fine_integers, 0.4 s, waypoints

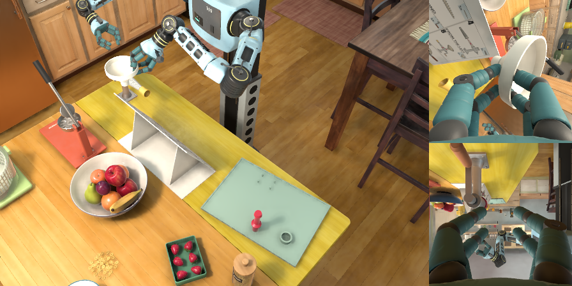R 411 -341 194, -12 88 -45, -99 -14 0, 38, tips 19 -27 131, 19 27 131, -19 27 131, -19 -28 131. L 509 68 363, 69 -22 -69, 65 -22 73, 0, tips 18 7 129, 19 -5 130, -19 -5 130, -19 7 130. Base. Camera 1016 1174 1360, -40 -49 -77, -78 62 1
41133,-34081,19414,-16672,14533,10302,3827,1854,-2728,13141,1857,2719,13103,-1857,2734,13098,-1857,-2752,13102,50927,6834,36323,19612,14123,6182,0,1785,669,12938,1857,-497,13036,-1857,-474,13035,-1857,701,13011,0,0,0

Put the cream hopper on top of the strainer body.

41135,-34093,19411,-16667,14530,10305,3878,1854,-2723,13145,1857,2744,13100,-1857,2743,13092,-1857,-2765,13111,45111,-8968,31191,21800,9247,4015,0,1859,-2038,11035,1857,3626,9090,-1857,3647,9085,-1857,-3407,9268,-1,3,0
